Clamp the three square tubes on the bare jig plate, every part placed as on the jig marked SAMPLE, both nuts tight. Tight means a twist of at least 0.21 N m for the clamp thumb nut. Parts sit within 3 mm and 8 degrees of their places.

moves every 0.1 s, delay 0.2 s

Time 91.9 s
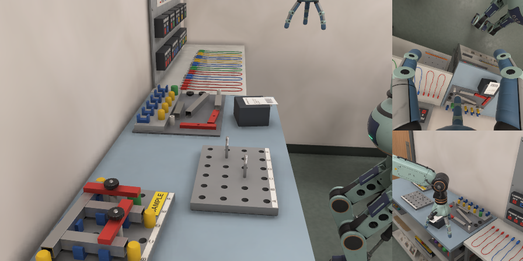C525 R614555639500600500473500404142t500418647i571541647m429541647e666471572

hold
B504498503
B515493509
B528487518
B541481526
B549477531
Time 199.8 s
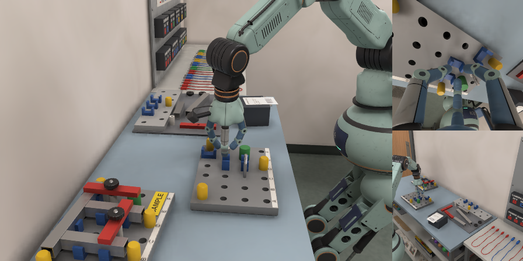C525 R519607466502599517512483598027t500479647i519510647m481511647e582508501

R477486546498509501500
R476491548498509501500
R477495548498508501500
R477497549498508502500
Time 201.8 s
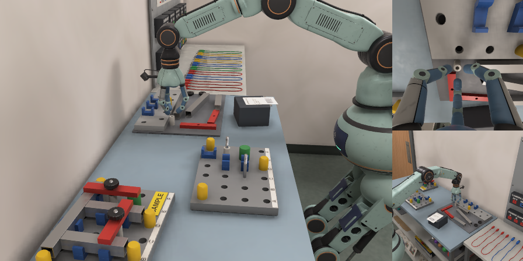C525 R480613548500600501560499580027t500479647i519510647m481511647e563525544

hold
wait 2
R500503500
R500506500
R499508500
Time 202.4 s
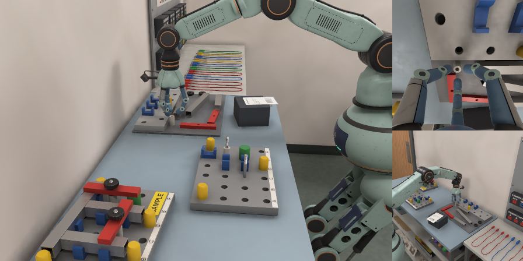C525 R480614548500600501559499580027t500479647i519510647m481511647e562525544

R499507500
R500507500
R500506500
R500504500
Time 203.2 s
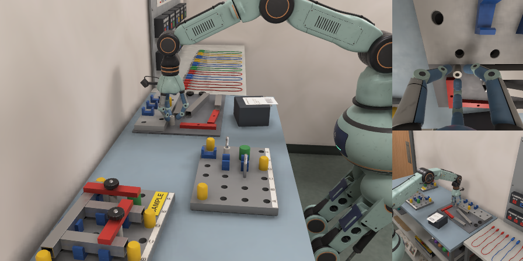C525 R480619548500600501559499580027t500479647i519510647m481511647e561527544

hold
Rt500506500i495497500m504498500
Rt500505500i495497500m505497500
Rt500505500i495497500
Rt500501499i498499499m501499499
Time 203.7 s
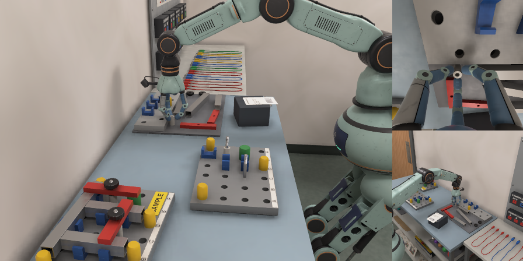C525 R480619548500600501559499580018t500484647i514509647m485509647e561527544

Rt500504497i494497496m505497496
Rt500507496i491495494m509495495
hold
R500498500i492495496
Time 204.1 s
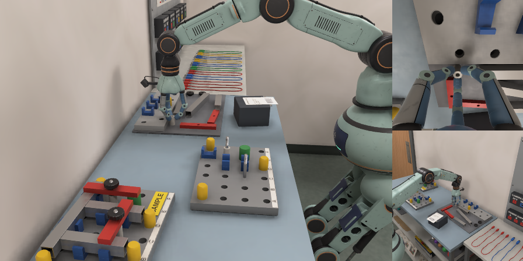C525 R480619548500600501559499580014t500485647i513507647m486508647e561527544

R500495499
R501491499
R501487498
R503484494500498500500
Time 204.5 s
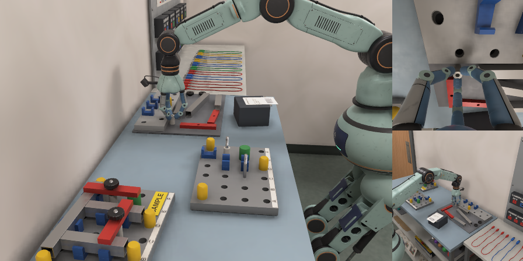C525 R480618548500600501559499580013t500486646i512507646m487508646e562527544

R506481488500497500500
R512480479500496500500
R516479471500494500500
R520480464500492500500
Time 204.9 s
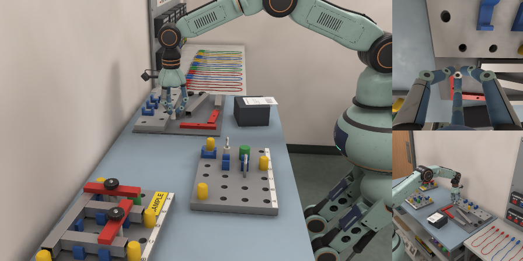C525 R481612545500600501558499582013t500486646i512507646m487508646e564522542

R524480457500491500500
R525483454500491499500
R526485453500490499500
R526488453500490499500
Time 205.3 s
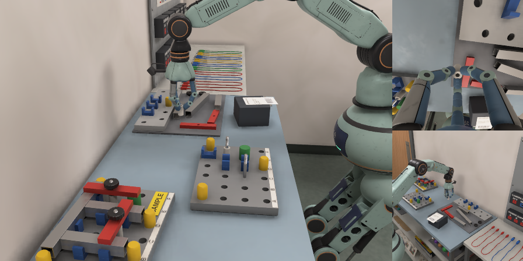C525 R490603530499600501548499588013t500486646i512507646m487508646e571509535

R526489452500490500500
R526491452500490500500
R527492451500489499500
R527493452499490499500
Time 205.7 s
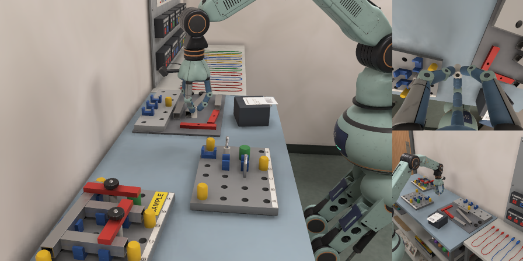C525 R501597509499600502535499594013t500486646i512507646m487508646e579500527

R527494452499490499500
R527496453500490499500
R527497451500489500500
R527498451499490500500
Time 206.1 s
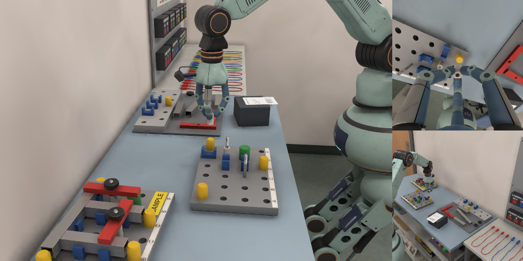C525 R512594488499600502520499598013t500486646i512507646m487508646e586496519

R526499453499490499500
R524501456500491499500
R520503463500492500500
R516505472499494500500
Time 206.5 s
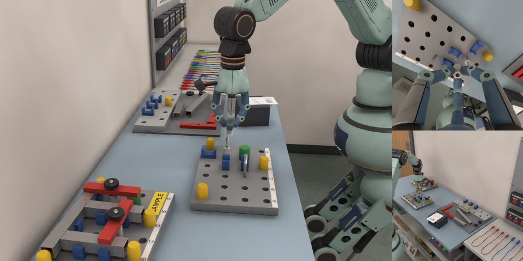C525 R524593467499600502504499600013t500486646i512507646m487508646e590495510

R511506480499496500500
R506507489
R503506495499499499500
R501504499
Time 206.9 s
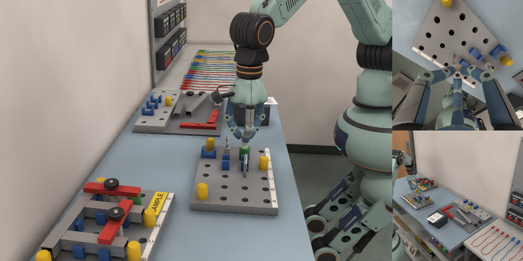C525 R531595454499600501494498600013t500486646i512507646m487508646e592496504

hold
hold
hold
hold
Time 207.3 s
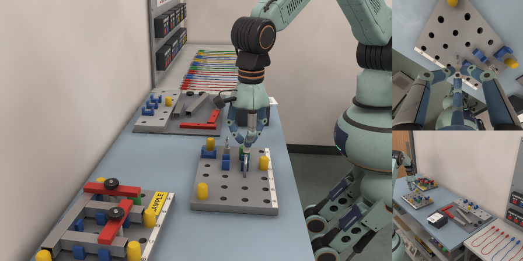C525 R532597452500600501493499600013t500486646i512507646m487508646e592497503

R499502500501499500500
R499504499
R500506499m507494496
R500506500
R500506501
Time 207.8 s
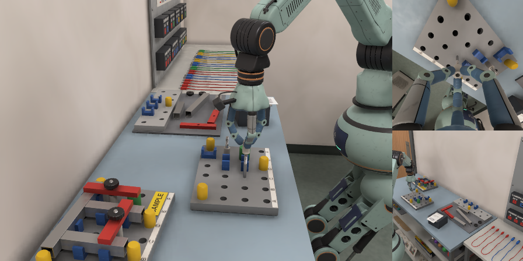C525 R532598452500600502493498600013t500486646i512507646m487508646e591498502

R500507500
R500509500
R500511500
R500514500
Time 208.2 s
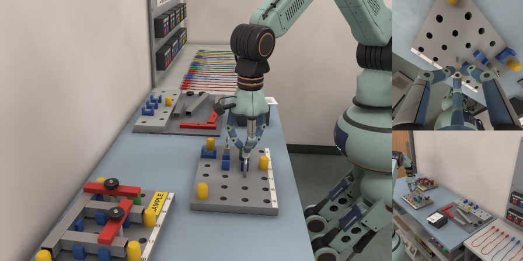C525 R532601452500600502493498600013t500486646i512507646m486507646e591499502

R500518500
R500521500i493495496m508496496
R500521500
R500518500
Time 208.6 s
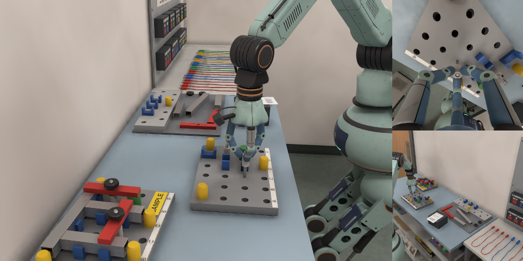C525 R532608452500600502493498600013t500486646i512507646m486507646e589501501

R500513500
R500508501
R500505500
hold
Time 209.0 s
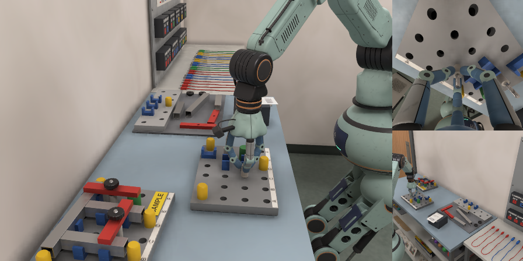C525 R532615452500600502493498600013t500486646i512507646m487507646e587504499

hold
R500500500
hold
Rt500505498i495496497m506496497
Rt500502499i498499499m502499499
Rt500499500i501501500m499501500
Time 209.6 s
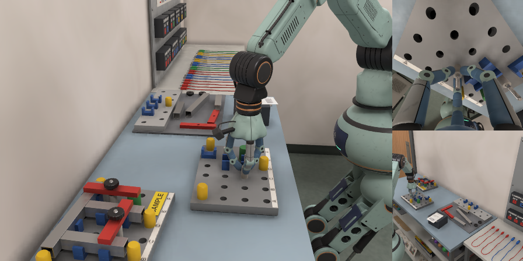C525 R532616452500600501493498600013t500486646i512507646m487507646e586505499

Rt500497500i502502500m497502500
Rt500495500i504502500m496502500
Rt500492500i507504500m494503500
Rt500494500i505503500m496502500
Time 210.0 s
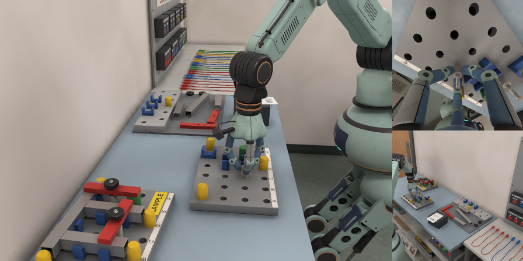C525 R532616452500600501493498600018t500484647i514508647m485509646e586505499

Rt500497500
hold
R500497500
R500492500
R500484501
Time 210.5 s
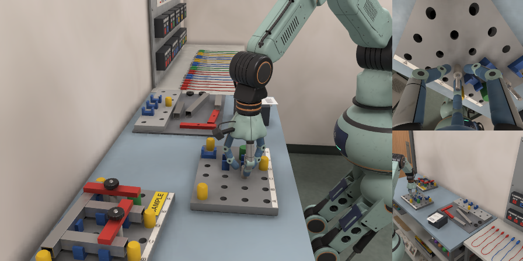C525 R532616452500600501493498600030t500477647i520511647m480511646e586505499

R499478502
R495470507500497501500
R490466515500494501500
R483467525501491501500
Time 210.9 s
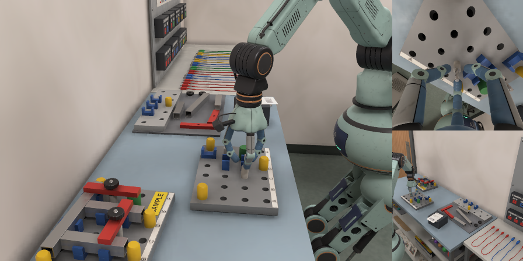C525 R531609453499600501493499600030t500477647i520511647m480511646e588502500

R477471534501488501500
R473477539501485502500
R472482542501484502500
R471487544501483502500
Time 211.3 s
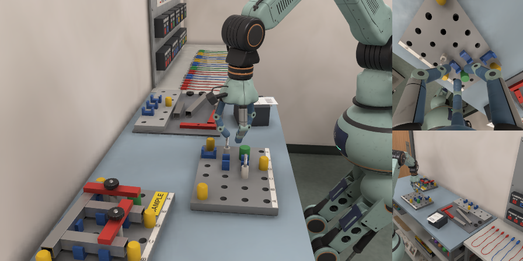C525 R524595463497600502479498598030t500477647i520511647m480511646e590496508

R470491545501483503500
R470495545502483503500
R470497544502484503500
R469498545502483503500
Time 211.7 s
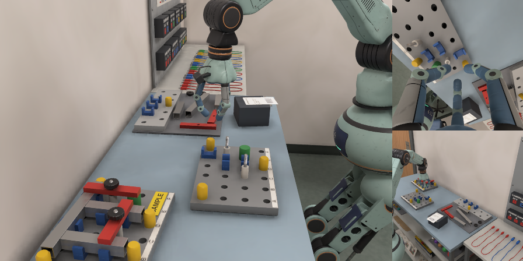C525 R512589482493600501456496590030t500477647i520511647m480511646e588494517

R470500544502483502500
R470502544502483502500
R470504545503484503500
R470506545503484503500
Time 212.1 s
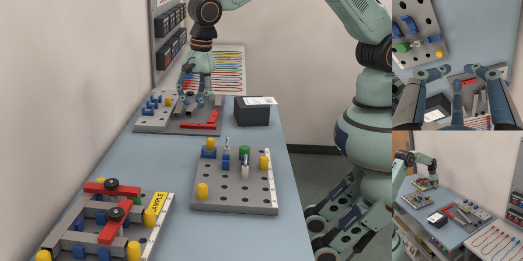C525 R499588502490599502435492575030t500477647i520511647m480511646e583496524

R471506544503483503500
R470509545503483503500
R470510544503484503500
R471512543503484503500
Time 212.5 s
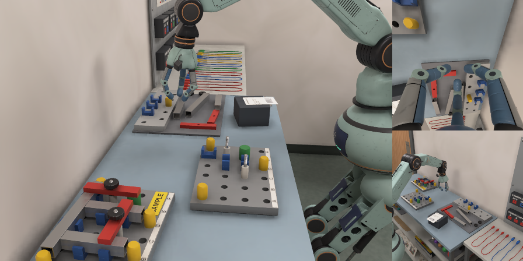C525 R486590521486599502418487556030t500477647i520511647m480511646e577502532

R471513543503484503500
R471516543503484503500
R472519542504484503500
R476521536503487502500
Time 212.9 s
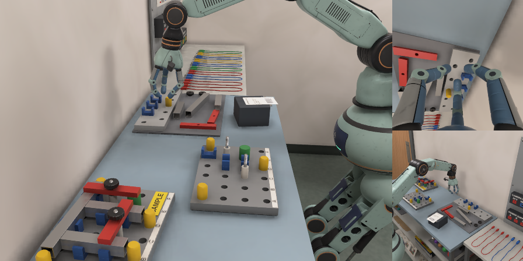C525 R473595540482598502408482534030t500477647i520511647m480511646e569513540

R480522530503489502500
R486520520502493502500
R492517511501496501500
R496513505
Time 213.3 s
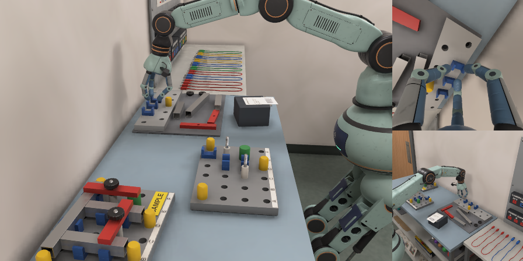C525 R462604556479598503403479514030t500477647i520511647m480511646e561529547

R498508502
R499504500
R500502500
hold
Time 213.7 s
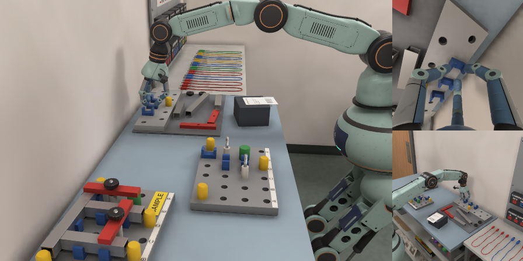C525 R460610560478598503403478510030t500477647i520511647m480511646e559535549

hold
hold
R501503500
R502506500
R501509500
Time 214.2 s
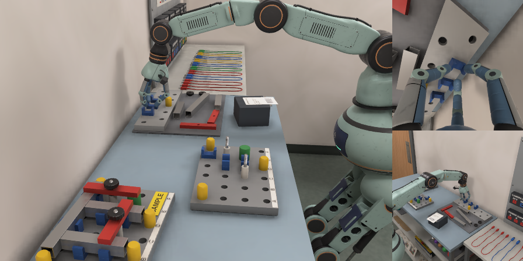C525 R460610560478598503403478510030t500477647i520511647m480511646e559535549

R500510500
R500510500
R500509500
R500507500
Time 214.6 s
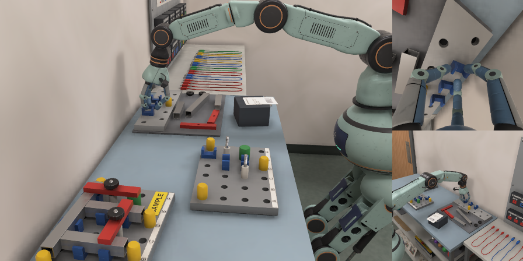C525 R461614560478598503403478510030t500477647i520511647m480511646e559535549

R500504500
hold
hold
R500500500
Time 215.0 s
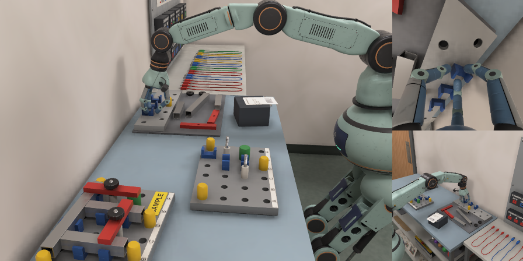C525 R461617560478598503403478510030t500477647i520511647m480511646e559537549

hold
Rt500505500i496498500m504498500
hold
Rt500505500i496498500m504498500
Rt500505500i496497500m504498500
Rt500505500i496497500m504498500
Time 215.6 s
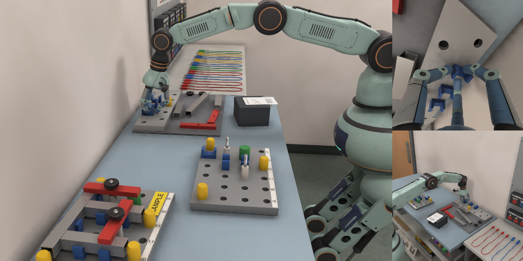C525 R461617560478598503403478510024t500481647i517510647m483510646e559537549

Rt500503500i496497500m504498500
Rt500499500i495498500m504498500
Ri495498500m504498500
Ri495497499m504497500
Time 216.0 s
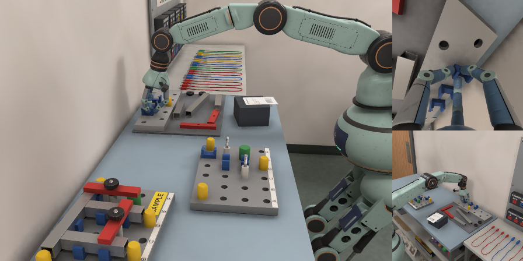C525 R461617560478598503403478510014t500485647i513507647m487508646e559537549

Ri495497499m504497500
Ri499499500m505497500
Rm505497499
Rt500503499i498498499m503498498
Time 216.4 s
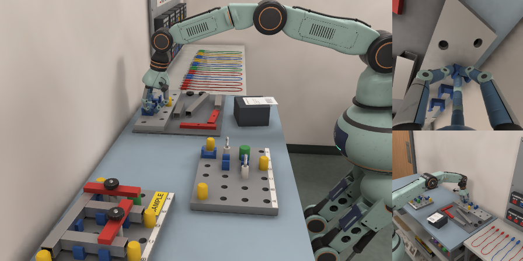C525 R461617560478598503403478510010t500483647i509506647m490506647e559537549

Rt500506497i493496496m506496495
R500501500t500508497i491494495m508495495
R500498500t500506497i493495496m506496496
R500495500t500505498i495496497m505497497
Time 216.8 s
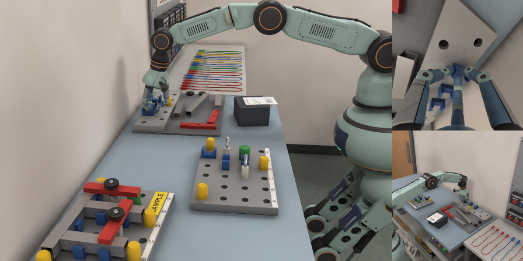C525 R461617560478598503403478510007t500483647i507505647m493505647e559537549

R500491500
R500488500
R502483498500501500500
R504479493500502500500
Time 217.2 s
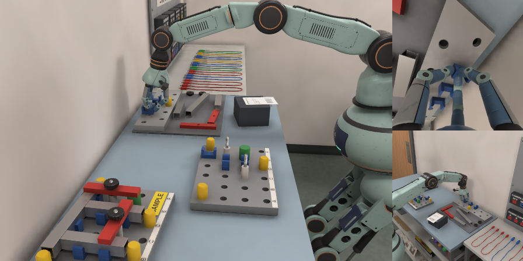C525 R461615560478598503403478510006t500484647i506505646m493505646e559536549

R509476484499505500500
R514477475499509499500
R519478466499512498500
R524480459498515498500
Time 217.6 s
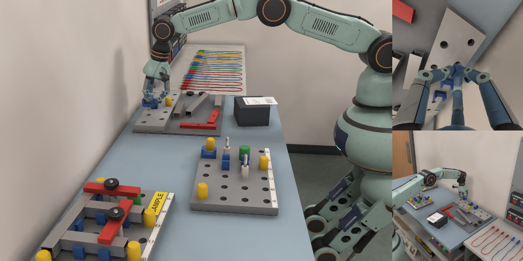C525 R463606556478598503404478514006t500484647i506505646m493505646e561528547

R526483457498516498500m505496497
R526486456499516498500t500506498i494496497m506496497
R526488454499517498500t500507497i494495496m506495496
R526490453498517498500i493495496m507495496
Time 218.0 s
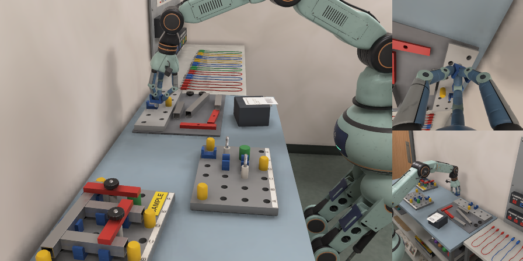C525 R472598540481598505408480535006t500484647i506505646m493505646e568514539

R526492454498517498500
R526493455499517498500
R527493453499517498500
R526495454499517498500
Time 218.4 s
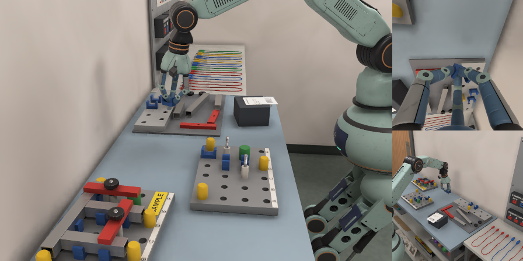C525 R483593520484598507420483557005t500484647i506504646m494504646e575505529

R526496453500518498500
R526498454500517499500
R527498453500517499500
R527499453500518499500
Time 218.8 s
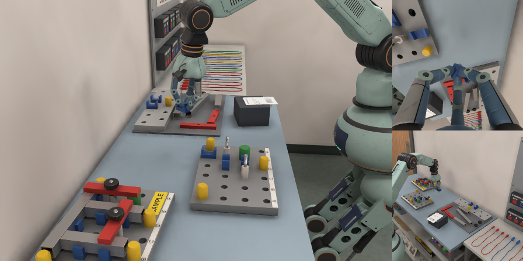C525 R495591500489599510437485576005t500484647i506504646m494504646e580501520

R527501454500518499500
R527503453500517499500
R526504454500517499500
R525505454500517500500
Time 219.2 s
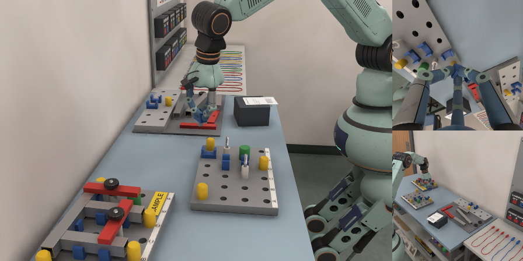C525 R507591479492599513459485590005t500484647i506504646m494504646e583501511

R526508454500517500500
R526511454501517500500
R525515456501516500500
R524519458501515500500t500506497i494496496m506496496
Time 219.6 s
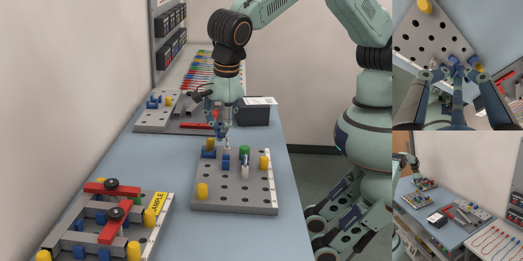C525 R516593461496599515480485597005t500484647i506504646m494504646e586505500

R519524466501513500500i495496497m505496497
R514527475500510500500t500505498i496497497m504497497
R509525486
R503521494500502500500
